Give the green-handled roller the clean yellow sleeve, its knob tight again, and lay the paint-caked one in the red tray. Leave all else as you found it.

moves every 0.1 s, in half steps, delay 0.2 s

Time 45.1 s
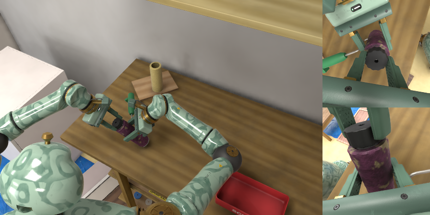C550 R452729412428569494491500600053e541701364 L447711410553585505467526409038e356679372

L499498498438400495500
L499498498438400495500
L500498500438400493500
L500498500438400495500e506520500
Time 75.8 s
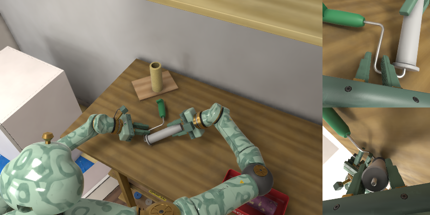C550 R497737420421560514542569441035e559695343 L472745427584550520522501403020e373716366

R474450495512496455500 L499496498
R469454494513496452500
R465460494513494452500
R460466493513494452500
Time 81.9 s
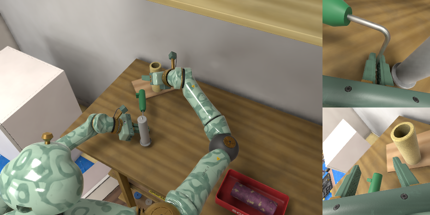C550 R479707469441549564581532550063e538693368 L473744427584550519522500402005e373716367

R539550528543506490500
R528534517527506492500
R512516507514504498500
hold
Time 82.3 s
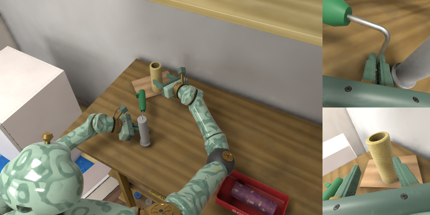C550 R488719477443527578582507557063e536709364 L473744427584550519522499402005e373716367

hold
R498500501
hold
R500500500500500500516
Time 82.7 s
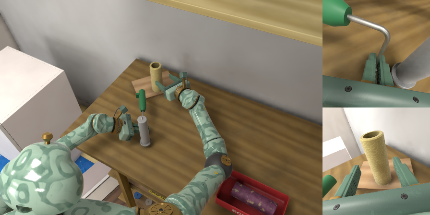C550 R490721479446520581583500556063e535713363 L473744427584550519522500402005e373716367

R494502508
R487504520
R476508540
R465514558
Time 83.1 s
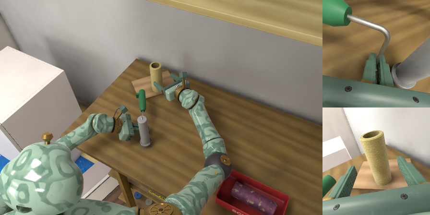C550 R490722479446520581583500556079e534713364 L473744427584550519522500402005e373716367

R462514557
R468512547
R480508531
R489504518
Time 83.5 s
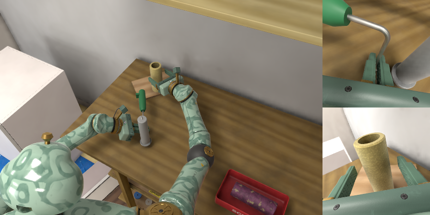C550 R483725490445520581583500556079e519712373 L473744427584550519522499402005e373716367

hold
R499500502
hold
hold
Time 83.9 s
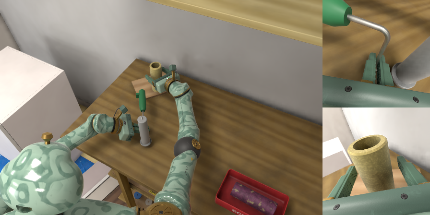C550 R480726494445520581583500556079e510708378 L473744427584550519522500402005e373716367

hold
hold
R502500499
hold
R502500499
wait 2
R500500500500500500460
R500500500500500500460
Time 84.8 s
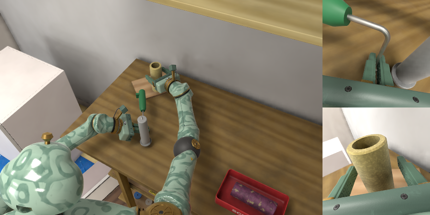C550 R480726495446520581583500556079e510708378 L473744427584550519522500402005e373716367

R500498500500500500460
R502498499500500500490
R502498499500500500490
R500500500500500500490
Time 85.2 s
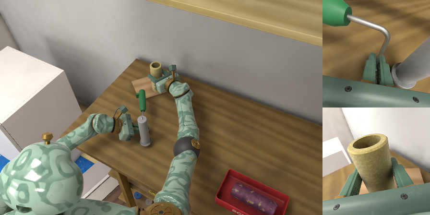C550 R480726495446520581583500556052e510708378 L473744427584550519522500402005e373716367

hold
hold
R500498500
R499492498
R499484498
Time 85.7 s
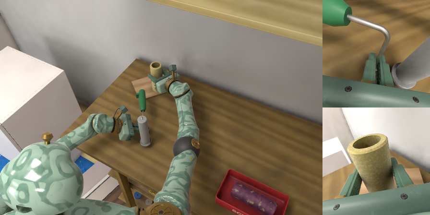C550 R480726495446521581583500556052e510708378 L473744427584550519522500402005e373716367

R501468496
R497452490498496501500
R494438473496488501500
R487430450497478503500
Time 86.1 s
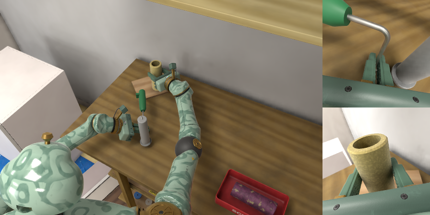C550 R480722494446521581583500556052e512707377 L473744427584550519522499402005e373716367

R483430428495470504500
R481428412493464504500
R480428404491460505500
R479430400491458505500
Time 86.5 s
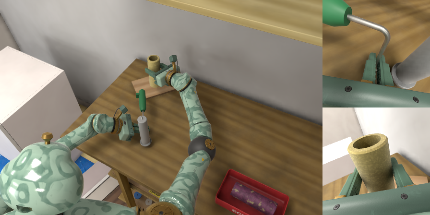C550 R477708485435522573575503566052e524704374 L473744427584550519522500402005e373716367

R479434400491458505500
R478436396491456505500
R479440392491454505500
R480444389491454505500
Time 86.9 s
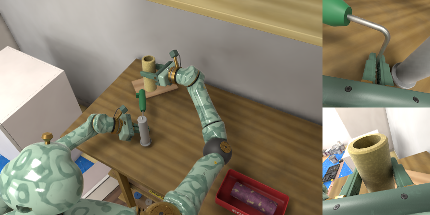C550 R474695467418523553556510582052e535699369 L473744427584550519522500402005e373716367

R482448387491454505500
R481454385491452505500
R484462388491454505500
R486468396491456505500
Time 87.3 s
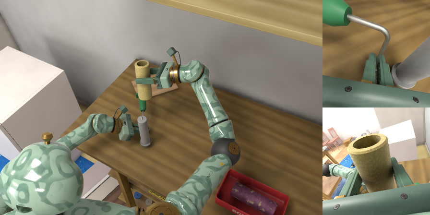C550 R468681440404523518522519596052e540694366 L473744427584550519522500402005e373716367

R492488429493470504500
R497510470497486503500
R499514490
hold
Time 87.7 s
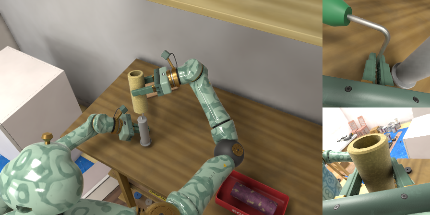C550 R465676420403520489494525597052e542694364 L473744427584550519522500402005e373716367

hold
R501506502
R501518502501498502500
R501522502
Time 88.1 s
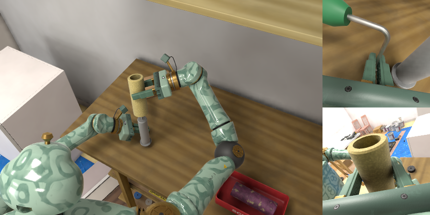C550 R465678419403519487492526596052e542695364 L473744427584550519522500402005e373716367

R501522502
R500518500
R502516499
R501512498
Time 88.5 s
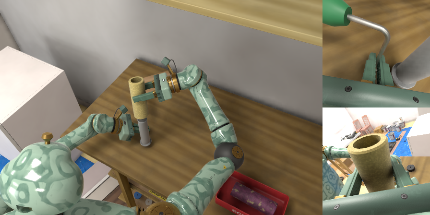C550 R465682419403519486491525596052e542697364 L473744427584550519522500402005e373716367

R501508498
R500506494
R499504490
R500502487
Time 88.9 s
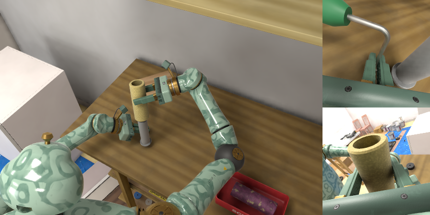C550 R465685419403519486491525596052e542698363 L473744427584550519522500402005e373716367

R502502487
R502502485506500500500
R502502485513500500500
R501504483515500502500
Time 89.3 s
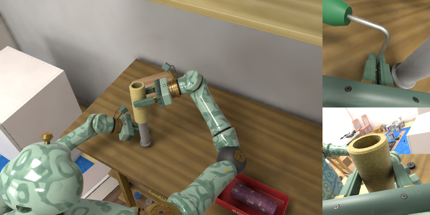C550 R465686417403519487491524597052e544699361 L473744426584550520522501402005e373716366

R501508483517498501500
R502510485517498501500
R501510489515500502500
R500510494513500500500
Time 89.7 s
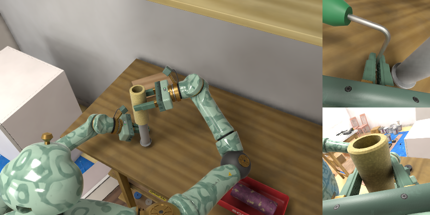C550 R466686414402519489491511599052e547700358 L473744426584550520522502402005e373716366

R499508498510500499500
hold
hold
R501516502e503498497
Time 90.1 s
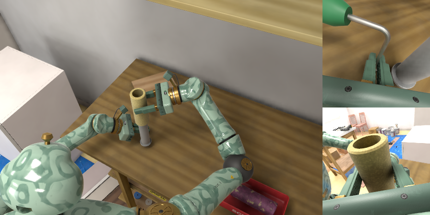C550 R466687412402519491491501600052e548701356 L473744427584550519522500402005e373716366

R501528502
R499548502
R499564502
R499576502
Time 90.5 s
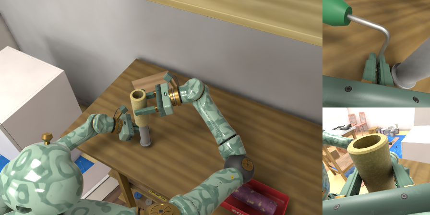C550 R466688412402519491491500600052e549701355 L473744427584550519522500402005e373716366

R499582502
R499586502
R499584502
R498576501
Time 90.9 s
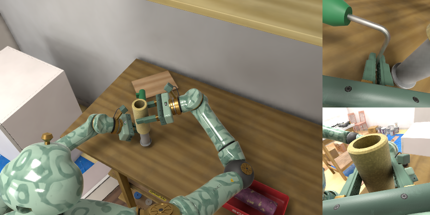C550 R466703412402519491491500600052e549707353 L473744427584550519522500403005e373716366

R498568501
R498554501
R498540501
R499528502
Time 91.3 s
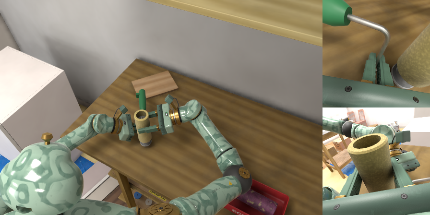C550 R466717412402519491491499600052e548712351 L473744427584550519522500403005e373716366

R499520502
R498514501500500500500
hold
R498510501
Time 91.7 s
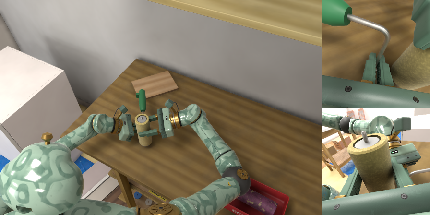C550 R466722412402519491491500600052e547714351 L473744427585550519522500403005e373716366

hold
L500500500500500500500
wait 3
L500500500500500500516
hold
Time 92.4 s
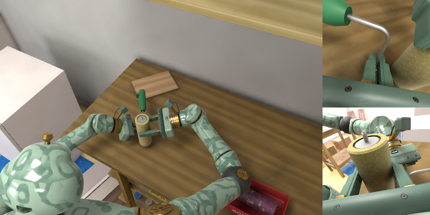C550 R466722412402519491491499600052e547714351 L473744427584550519522500403005e373716366

hold
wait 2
L494498500502500501500
L484494496
L467484493
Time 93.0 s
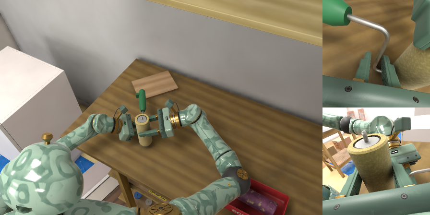C550 R466722412402519491491499600052e547714351 L473744427584550519522500403021e373716366

L452472493494498502500
L444462495481490506500
L441458498467480510500
L441456505453468516500
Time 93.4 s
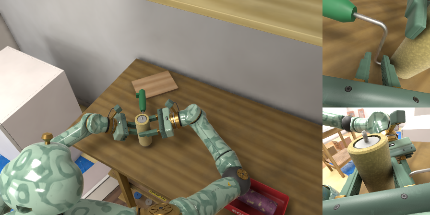C550 R466722412402519491491499600052e547714351 L467741425584551520523500403021e365715367

L441454511443460519500
L443456512440452522500
R498510501499500498500 L441460513442448523500
R492512500500500494500 L441468513446444522500
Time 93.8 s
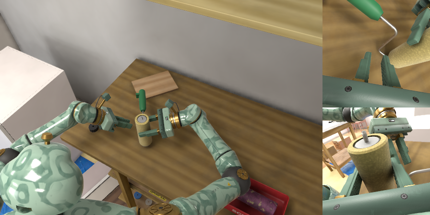C550 R466722412402519491491499600052e547714351 L453731426573566518545473415021e357703370

R487512500500500487500 L443476512450440523500
R481512499501500481500 L443486512453438524500
R477512498502500477500 L443494512457436523500
R474514497503500474500 L445502512461434524500
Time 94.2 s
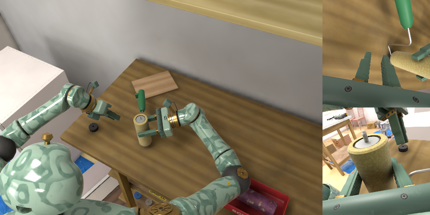C550 R465722412403522491491500600052e547713351 L442724428557581515576456451021e358689373

R476514497503500474500 L445510512466432525500
R477516498502500477500 L445520510470428525500
R477516498502500477500 L445526510474428526500
R477518498501500475500 L445530512479428527500
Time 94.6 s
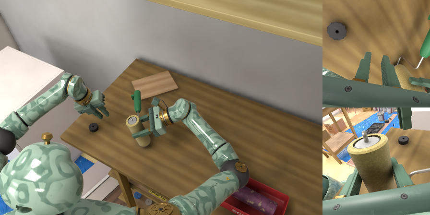C550 R459724412410542492491500600052e546709355 L428724432532594509593467516021e362680373

R477518498502500477500 L449528511483428528500
R479518498502500479500 L456524507488438524500
R480518497503500480500 L466518506493452519500
R485514498502500485500 L480512504497472511500
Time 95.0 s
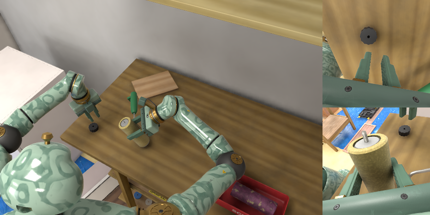C550 R454727412420559492491501600052e543704360 L416731434509600503573491567021e368678374

R489510499502500491500 L492506500500488506500
R494506500
hold
hold
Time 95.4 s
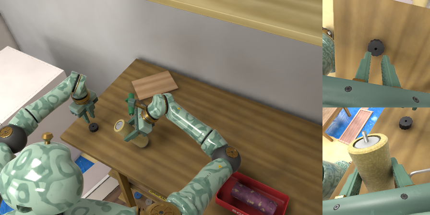C550 R451729411428569493491501600052e540702364 L411734435499600501555500584021e371679374

hold
L500500500500500500538
hold
hold
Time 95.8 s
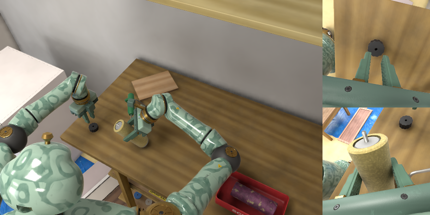C550 R451729411429570493491501600052e540702364 L411734435499600501555500584021e371679374

hold
L499508498
L499528498499500498500
L499548498
